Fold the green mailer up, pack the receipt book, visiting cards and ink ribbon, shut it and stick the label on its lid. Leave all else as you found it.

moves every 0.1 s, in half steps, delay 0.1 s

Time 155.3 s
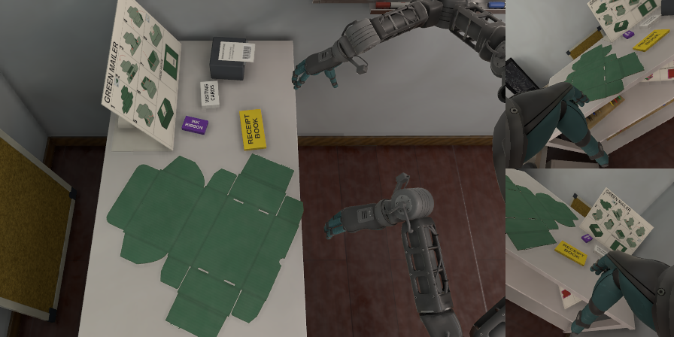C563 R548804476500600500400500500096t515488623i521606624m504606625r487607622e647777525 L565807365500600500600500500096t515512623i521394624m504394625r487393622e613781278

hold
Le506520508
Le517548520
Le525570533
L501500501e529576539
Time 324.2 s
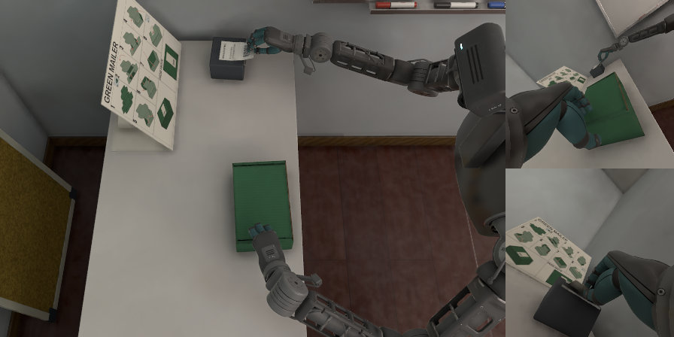C563 R501812518419557512443418508000t515542623i520553625m504553624r487549621e640823494 L510813354487593535530537412050t515485624i521421625m504421625r487420622e600804284

R529410483e495510479
R522422466e490516469
R513450434499498501500r500499500e487524451
R507478405500496500500e488530433
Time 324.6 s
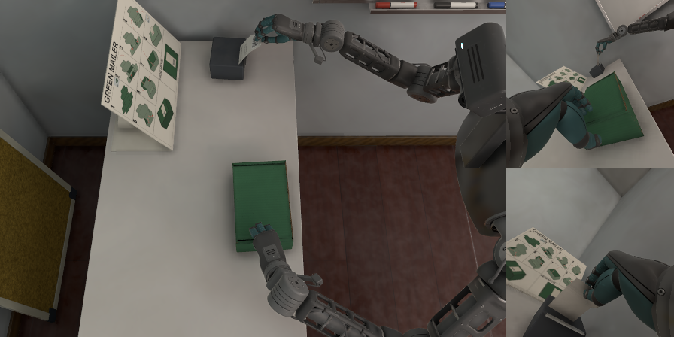C563 R507795514419557512443418508000t515541623i521552625m504553625r488548621e640825490 L510814355488593535530537412050t515485624i521421625m504421625r487420622e600804284

R504494388500496500500e487532419
R501498385500496500500
R501500385500496500500e499518438
R501498394500496500500e508510464
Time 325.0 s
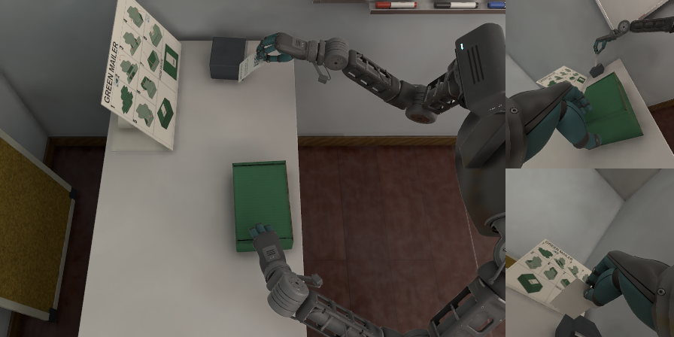C563 R508794492419558510443418507000t515541623i521552625m504553625r488547621e637831475 L510814354488593535531537412050t515485624i521421625m504421625r487420622e600804284

R502500432500496500500e509504487
R501502472e504502498
Re502500504
hold
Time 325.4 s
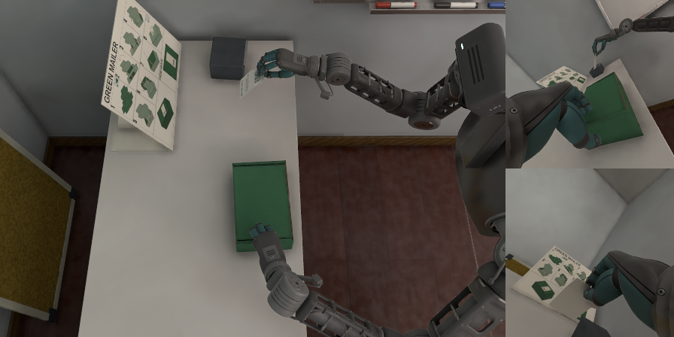C563 R508794480419558509443418506000t515541623i521552625m504553625r488547621e638832470 L510814354488593535530537412050t515485624i521421625m504421625r487420622e600804284

hold
R500500457e503502494 L493496507499500499500t500495500i500505500m500505500r500505500
R502500416500498500500e504502487 L487492515496500499500
R501500391500496500500t500509497m501497498e501504484 L481490518493502499500t500495500i500505500m500505500r500505500
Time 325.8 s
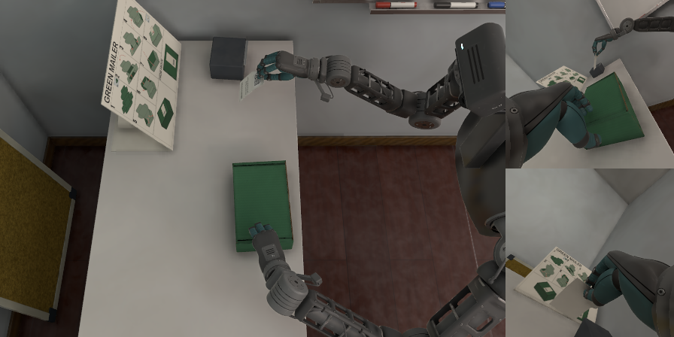C563 R508794475419558508443418506000t515541623i521552625m504553625r488547621e638832470 L509813356488593534531536412045t515483624i521424625m504423625r487422622e599804284

R501500391500496500500e495502488 L481490515491502498500t500496500i500505500m500505500r500505500
R501498391500496500500e490502491 L483490519493502496500t500496500r500505500
R502498392e486500495 L483490519494500497500m500501500
R502500389500496500500e479498500 L481490518493500499500t501484497i500509498m500505499r500501500
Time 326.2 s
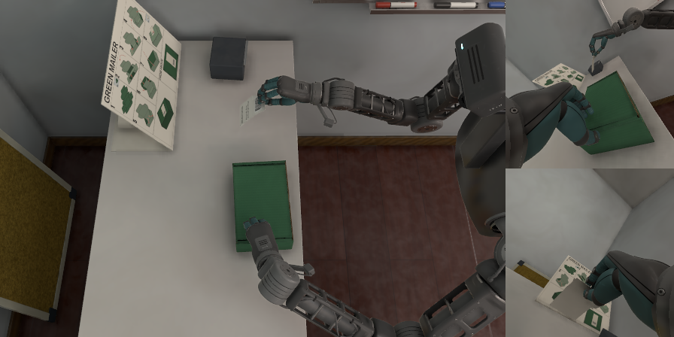C563 R508794453418558507443418504000t515541623i521552625m504553624r488547621e638833467 L506811359490595530530531410034t515478624i521429625m504429625r487429622e593801288

R502500389500496500500e472496504 L481492518493500499500t500495499i500504499m500502499
R502500392500496500500e462494506 L481490518493502499500t500503500i500498500m500500501
R501500394500496500500e456492504 L483490519491502498500i500495501m500498500
R501500394500496500500e452492494 L483488519t500505501m500499500
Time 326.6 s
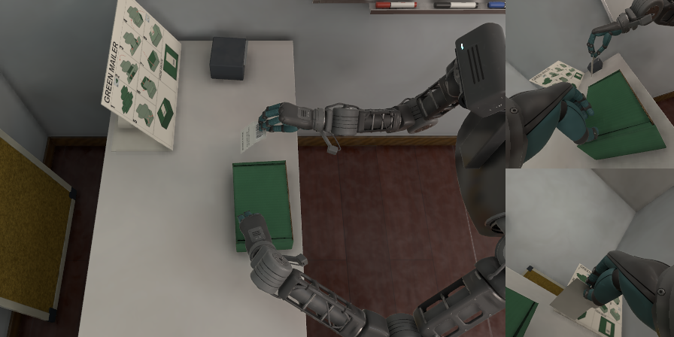C563 R509794431418558505443418503000t515541623i521552625m504553624r488547621e632832467 L502810362491596525530526408028t515474624i521432625m504430625r487429622e588798291

R501500391500496500500e444486493 L483490519494500497500
R504500391500496500500e443486486 L481492518493500496500
R502500392500496500500e437482487 L481490518491502498500
R502500392500494500500e428476484 L483492519493502499500
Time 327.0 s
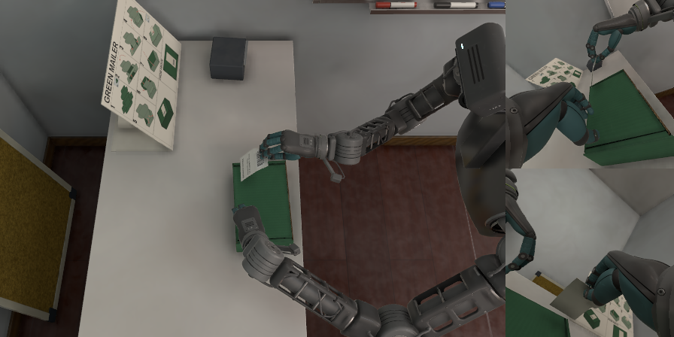C563 R509794409418557503443418502000t515541623i521552625m504553624r488547621e621830465 L498808366494598520530521407032t515477624i521430625m504430625r487429622e583794296

R501500399e424470489 L483492517493500499500
R501500436e449476492 L489494512496500499500
R499500475
hold
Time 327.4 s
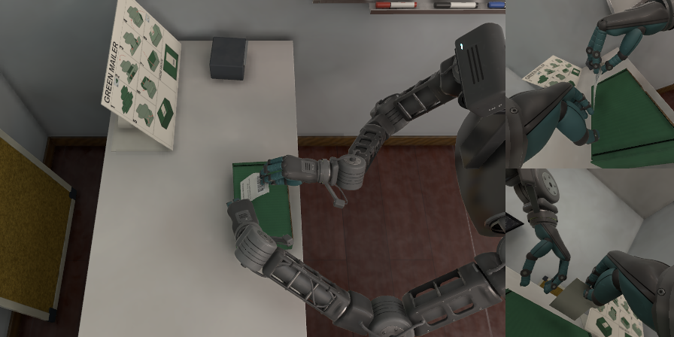C563 R509794392418557502443418501000t515541623i521552625m504553624r488547621e608825462 L496806369495599516529517406032t515477624i521430625m504430625r487429622e579791300

hold
R501500501
hold
hold
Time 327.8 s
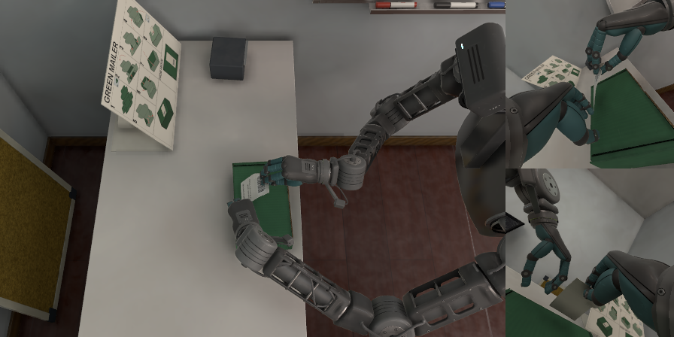C563 R510794392418557501443418500000t515541623i521552625m504553624r488547621e608825462 L496806369495599516529517406032t515477624i521430625m504430625r487429622e579791300

L499500499
hold
L497498500
hold
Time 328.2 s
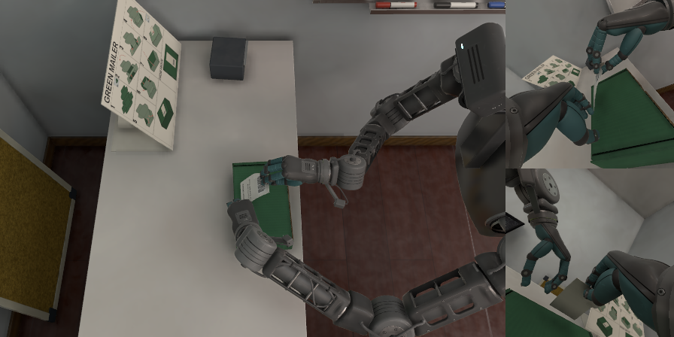C563 R510794392418557501443418500000t515541623i521552625m504553624r488547621e608825462 L496806369495599516529517406032t515477624i521430625m504430625r487429622e579791300

L500500500
hold
R501510501e496498507 L500500506
R504526504500504500500e501498514 L499500516
R510536506500506500500 L500502524
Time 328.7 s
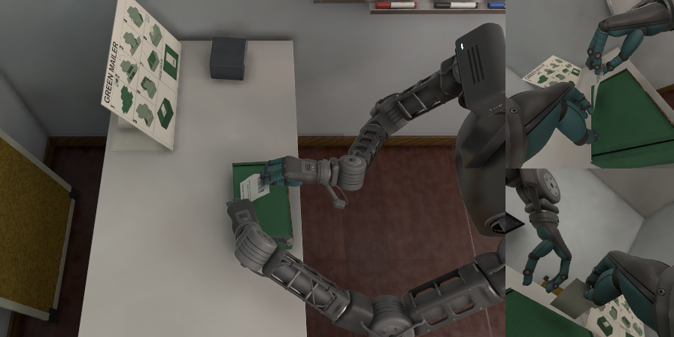C563 R510795392418557501443418501000t515541623i521552625m504553624r488547621e608825463 L496806369495599516529517406032t515477624i521430625m504430625r487429622e578791300

R522536506t499508497m500496498 L500502527
R528538501 L501502525
R528538501 L503500527
R520534502 L499502534
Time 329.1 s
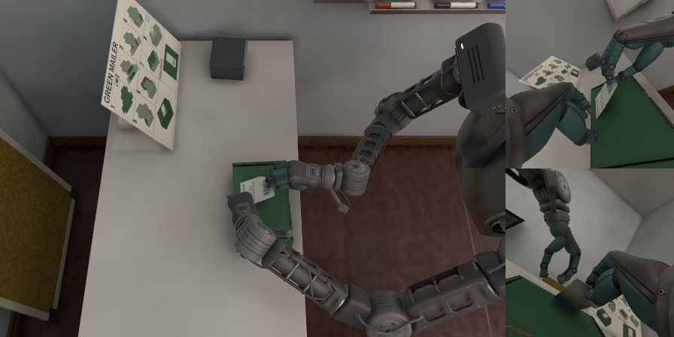C563 R514803393418557503443418502000t515541623i521552625m504553624r488547621e612826465 L496807374495599516529517406032t515477624i521430625m504430625r487429622e577791303

R513526501 L497506546
R508520500 L496510555
R507516501 L498512560
R504514501 L498510562
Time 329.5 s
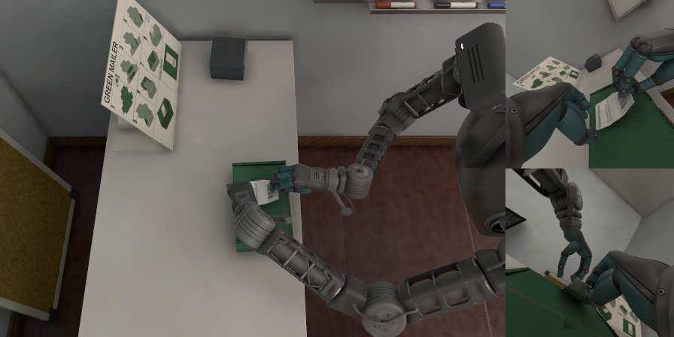C563 R517808393418557503443418502000t515541623i521552625m504553624r488547621e616828466 L495808384495599516529517406032t515477624i521430625m504430625r487429622e576791308

R504514501 L497512564
R503512500 L497514554
R503510500 L496518537
R500508500 L500520518
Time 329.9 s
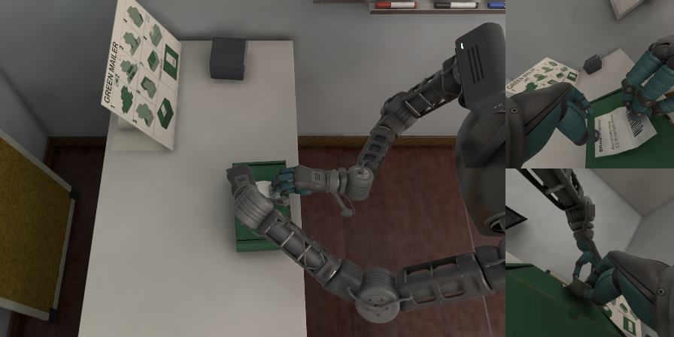C563 R518810393418557503443418502000t515541623i521552625m504553624r488547621e617828467 L495811396495599516529517406032t515477624i521430625m504430625r487429622e574790317

R499508499 L500522506
L501520501
L500514500
R499502501 L500514500
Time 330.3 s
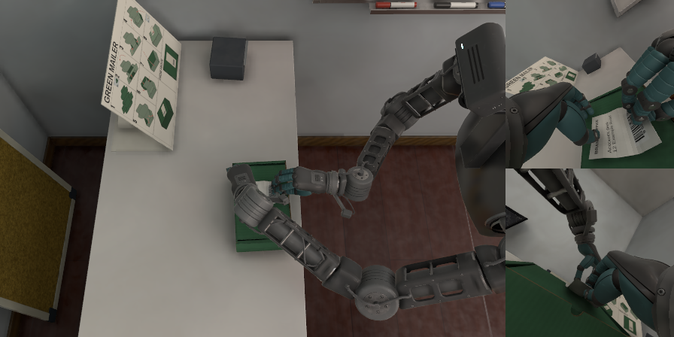C563 R517811393418557503443418502000t515541623i521552625m504553624r488548621e618828467 L494814397495598516529517406032t516477624i521430625m504430625r487429622e574791318

hold
hold
Rr500498499
Lt498501500
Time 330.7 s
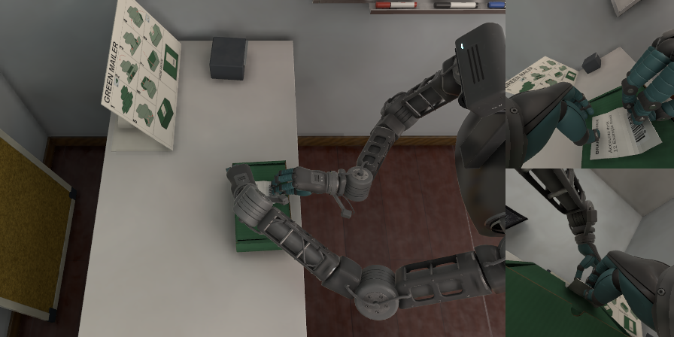C563 R517812393418557503443418502000t515541623i521552625m504553624r488548621e618828467 L494814397495599516529517406031t516476624i521430625m504430625r487429622e574791319

L503512500t498501500
R497500500 L501502501t498501501
R494500500 L504490501
R493500502 L513484501
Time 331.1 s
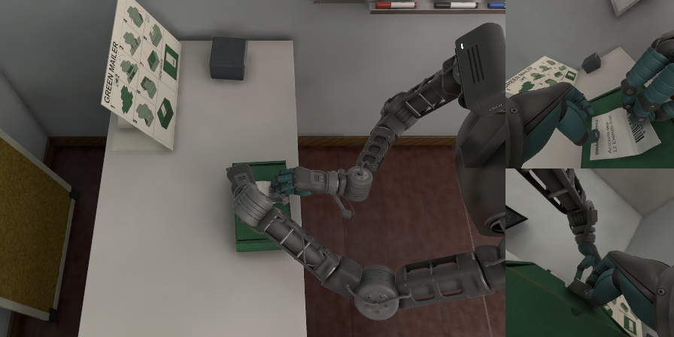C563 R517812393418557503443418502000t515541623i521552625m504552624r487548621e618828467 L494813397495599516529517406032t515477624i521430625m504430625r487429622e574791319

R494500500 L524482500
L537490501t501499499
L544498502
L534512501
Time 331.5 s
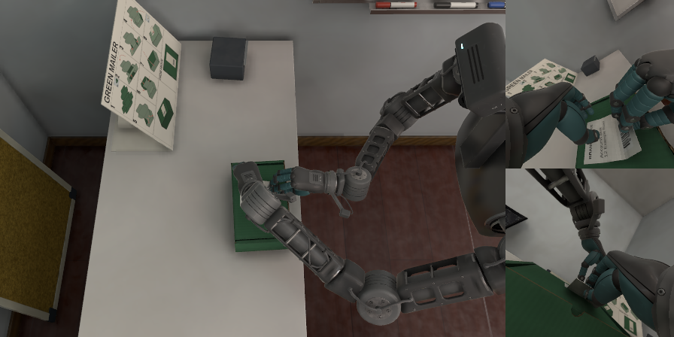C563 R516812393418557503443418502000t515541623i521551625m504552624r488548621e617828467 L500811397495599516529517406032t515477624i521430625m504430625r487429622e575793316

L516524501
Rt501508498r501497499 L503528500
L500528500
L500526500t499501501
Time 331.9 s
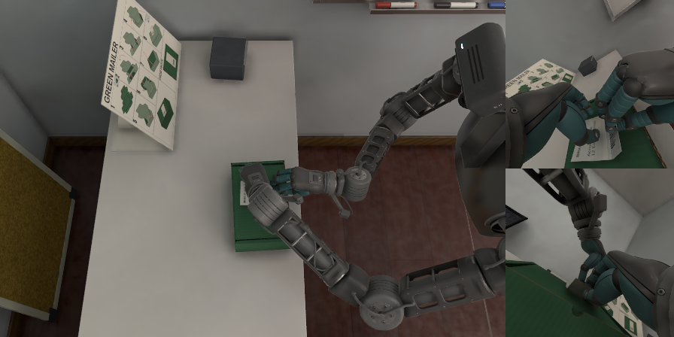C563 R516812393418557503443418502000t515539624i521551625m504552624r488549622e617828467 L503814397495598516529517406031t516476624i521430625m504430625r487429622e578796313

Rt500511496m500498499r501495497
Rr501494497
R504500501 Lt496502501
Rr501494497
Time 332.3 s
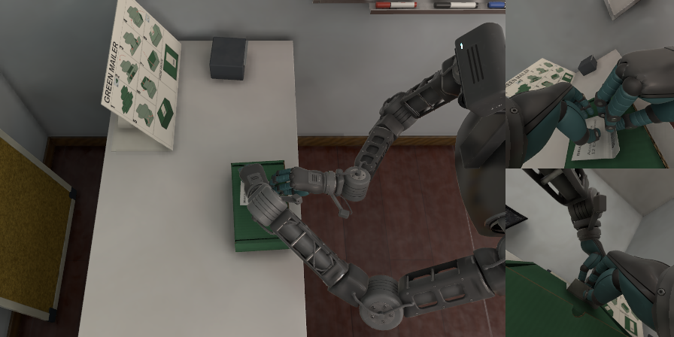C563 R516812393418557503443418502000t515539624i521551625m504552624r487550622e617828467 L503814397495599516529517406031t518476624i521430625m504430625r487429622e577796314

Rt500505499i500497499m500499500r501497498 Lt495502501
R504498501t500500501i500500501m501500500r501500500e493498505 Lt495503501
R504496501t500498500i500502500m500502500r500502500 Lt494503501
R504496501t500496499i500504499m500504499r500504500
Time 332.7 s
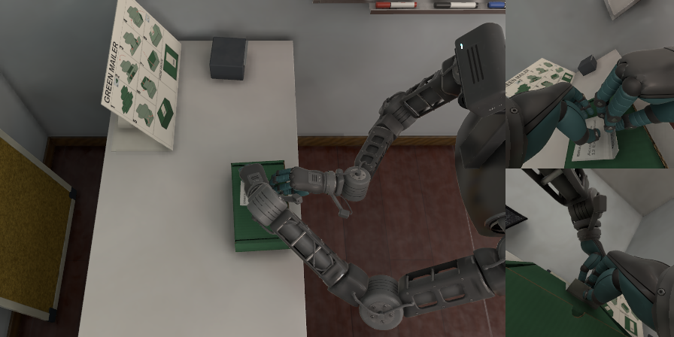C563 R516811393418557503443418502000t515538625i521552626m504553625r488551623e616828467 L503814397495599516529516406031t517476624i521430625m504430625r487429622e577796314

Rt500492499i500513500m499509500r500510500 Lt494503501
R506496500t500491500i500510501m500509501r500509499
Rt500493499r500509499 Lt494503500
R501496501i500501500
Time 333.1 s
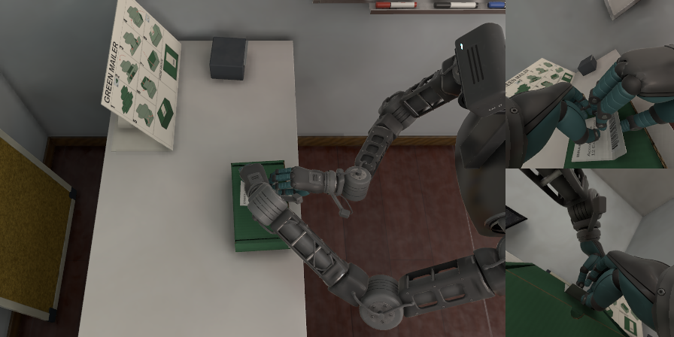C563 R516811393418557503443418502019t515528625i521562625m504562625r488560622e616828467 L503814398495599516529516406031t516476625i521430625m504430625r487429622e577796314

R501496501i500501500 Lt493504500
R503496500t500502500
R507496501
R513496501t500504500
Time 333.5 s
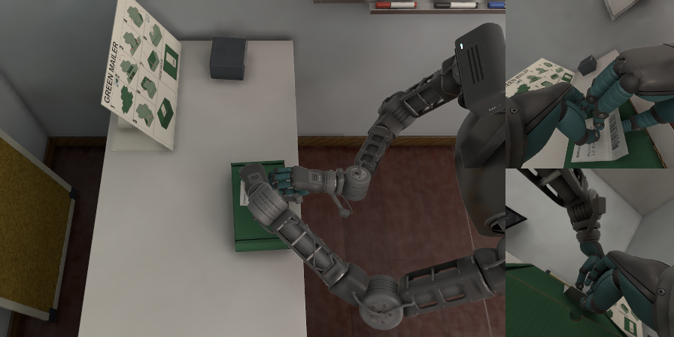C563 R516810393418557503443418502023t515525624i521563625m504563625r488564621e616828467 L503814398495599516529517406032t516476624i521430625m504430625r487429622e577796314

R517496502t500505500
R523494502t499506499
R530492503t499507499 Lt492503501
R536490502
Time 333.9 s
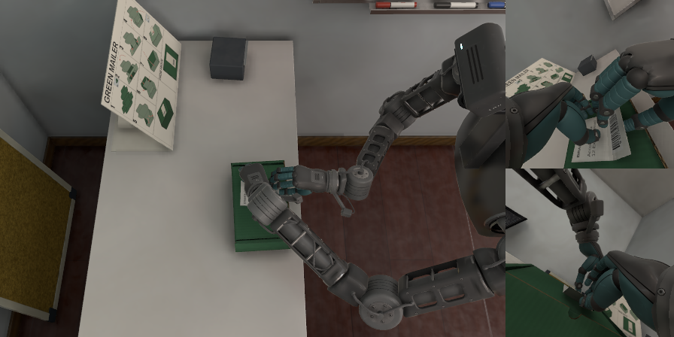C563 R518810393418557503443418502022t516525625i521563625m504563625r488564621e617828468 L503814398495599516530517406032t517477624i521430625m504430625r487429622e577796314

R540490506t498507498 Lt491504501
R543490512t498508498
R555486528 Lt490507500
R565488550t501500500 Lt490508500
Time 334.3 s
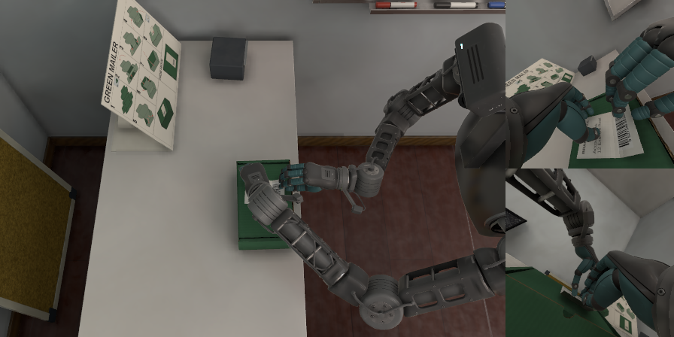C563 R525808395418557503443418502015t514532624i521563625m504563625r488564621e620829470 L503814398495599516530517406028t516473625i521430625m504430625r487429622e577796314

R573486565t501497501e552490574 Lt490509500
R578486569e554482580 Lt490510500
R563488553
R533494526 Lt490510500
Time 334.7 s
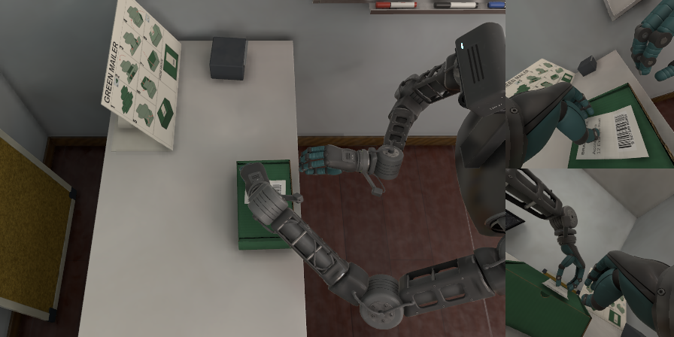C563 R540805408418557503443418502017t515531624i521563625m504563625r488564621e630827483 L503814398495599516529517406030t515475624i521430625m504430625r487429622e578796314

hold
Lt491510501
R499500499
L497518495t490511501
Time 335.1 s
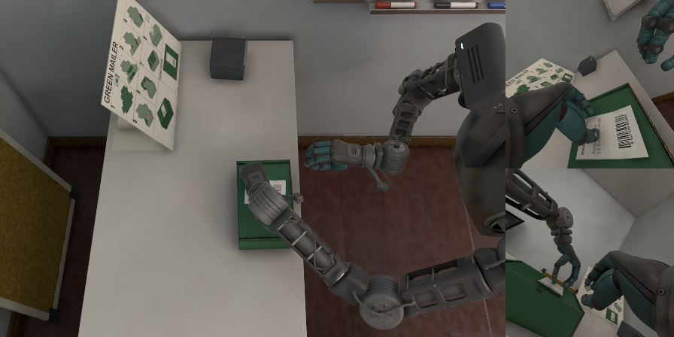C563 R542805410418557503443418502017t515530624i521563625m504563625r488564621e634826487 L503814398495599516530517406030t515475624i521430625m504430625r487429622e577796314

R501500499 L497502495
L498482493t491511501
L503466494t494510500
L511458499t503499500
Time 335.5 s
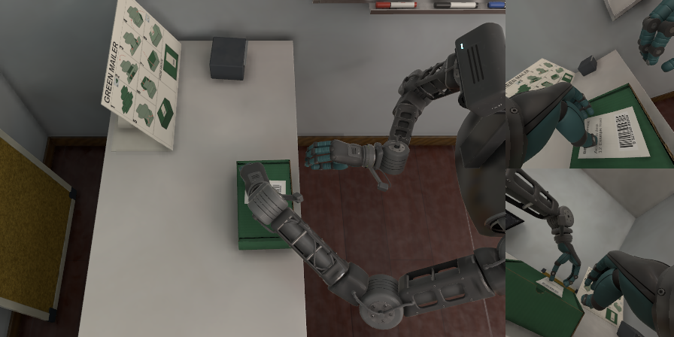C563 R542805410418557503443418502017t515530624i521563625m504563625r488564621e634826487 L503812398495599516530517406039t507484625i521430625m504430625r487429622e577795314

L531476504t507493500e505500480
L547494504t508492500
L547516502
L534526501
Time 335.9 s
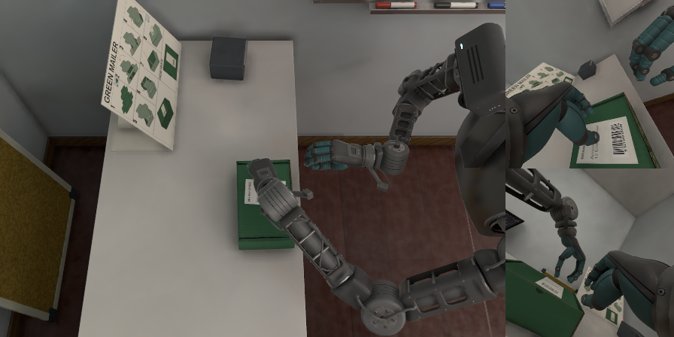C563 R542805410418557503443418502017t515530624i521563625m504563625r488564621e633826486 L510808398495599516529517406034t514479625i521430625m504430625r487429622e578795310

L517536502
L504540501
L500532500
L500518500
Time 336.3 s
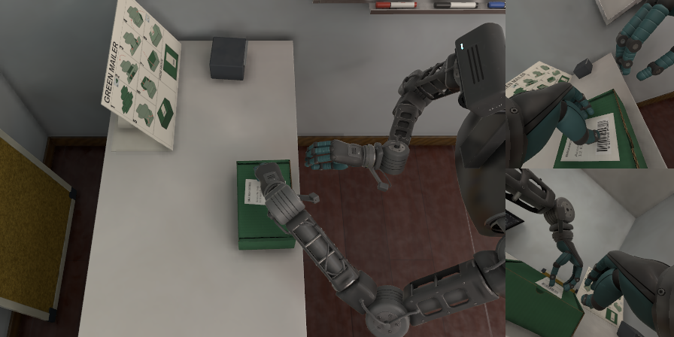C563 R542804410418557503443418502017t515530624i521563625m504563625r488564621e633826486 L513814398495598517529517406032t515477625i521430625m504430625r487429622e581799308

Lt499500500
hold
hold
L501502501
L499488501
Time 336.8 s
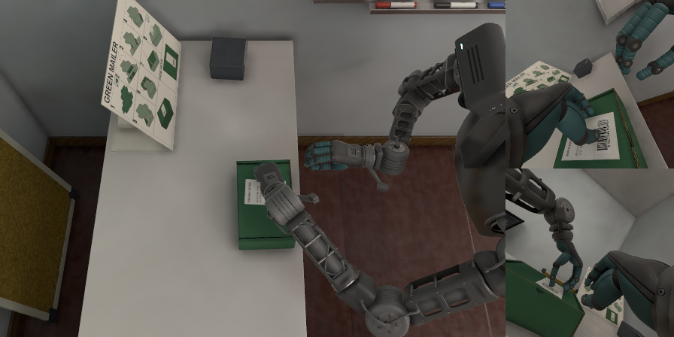C563 R542805409418557503443418502017t515530624i521563625m504563625r488564621e634826486 L513814398495599516529517406031t516476624i521430625m504430625r487429622e581799308

L490480502t498501500
L477476501t499500500
L457486500501502501500t501500500
L443494500t501500500
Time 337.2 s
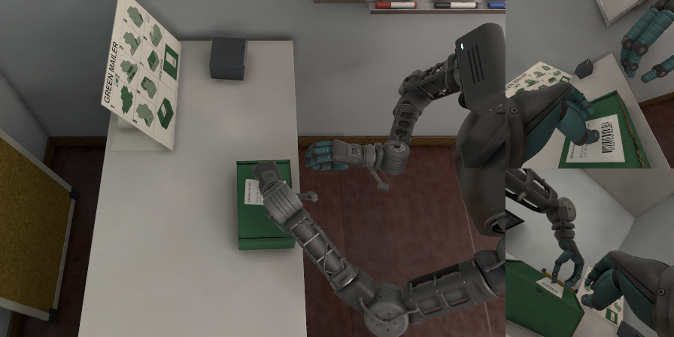C563 R542805410418557503443418502017t515530624i521563625m504563625r488564621e634826486 L511811398495599516529517406032t514477624i521430625m504430625r487429622e580798309

L435500501500502500500
L438500501500502500500
L452508500
L472516499
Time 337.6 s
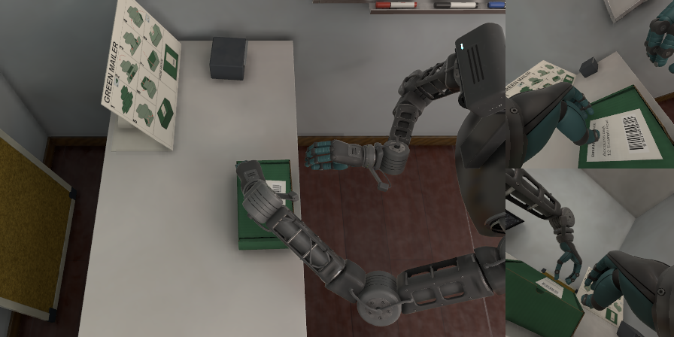C563 R542805410418557503443418502017t515530624i521563625m504563625r488564621e633826486 L499811398495598517528517405032t515477624i521430625m504430625r487429622e575792316

L489526498
L497526500
L500522500
L501520501
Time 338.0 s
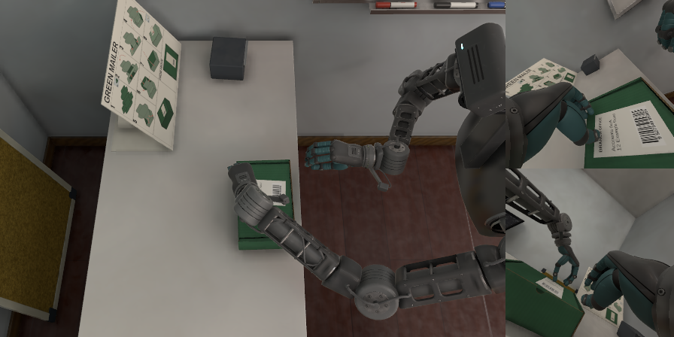C563 R542805409418557503443418502017t515530624i521563625m504563625r488564621e634826486 L495813398495598517528518406032t516477624i521430625m504430625r487429622e574791319

hold
Lt497500500
L504520501t497500500
Lt497500501
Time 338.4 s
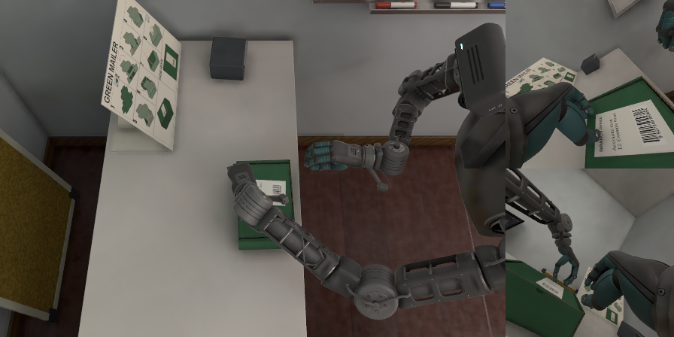C563 R542805409418557503443418502017t515530624i521563625m504563625r488564621e634826487 L495814398495599516528517405032t517476624i521430625m504430625r487429622e574791319

Lt496500501
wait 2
Rt500488500i500512500m500512500r500511500 L503486503t496515500i500487500m500487500r500487500
Rt500479500i500521500m500518501r500520500 L501458501t495525499i500481500m500481500r500481500
Rm500519500 L501454501t498524499r500485500
Rr500510500 Lt501508500i500492500m500492500r500492499
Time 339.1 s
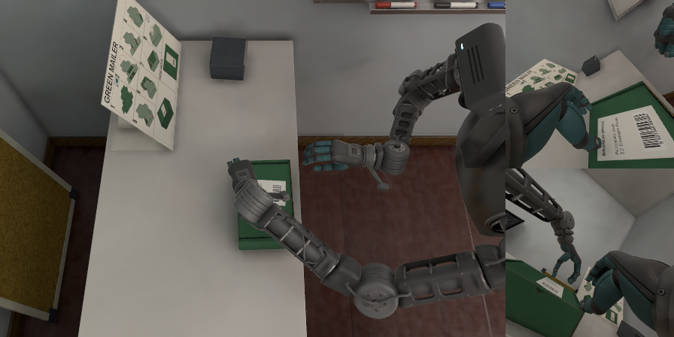C563 R542805410418557503443418502046t515516625i521579626m504577626r488579622e634826486 L495809398495599516528517405064t512494624i521415625m504415625r487414622e573790319

Lt503499500
Lt502496500
hold
hold
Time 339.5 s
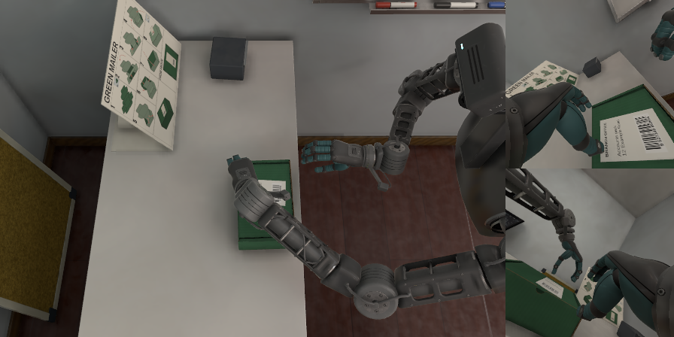C563 R542805410418557503443418502060t515509624i521584625m504584625r487584622e633826486 L495807398495598517528517405071t515496624i521411625m504411625r487410621e573789319

Rt500495500i500506500m500505500r500506500 L521490465t500505500i500495500m500494500r500495500
Rt500485500i500515500m500515500r500515500 L543480431500496500500t501516499i500484499m500483500r500483500
L557474409500494500500
L559476410499494499500
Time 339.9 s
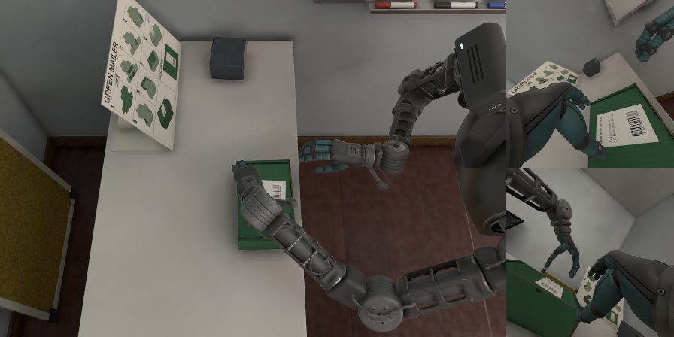C563 R542805410418557503443418502080t515500625i521595626m504594625r487595622e633826487 L501805390494598517529518406093t515507624i521399625m504399626r487398622e575791312

L557476412499496499500m500497500e542510411
L556474413500494500500
L557474412501494499500
L557474412500494497500
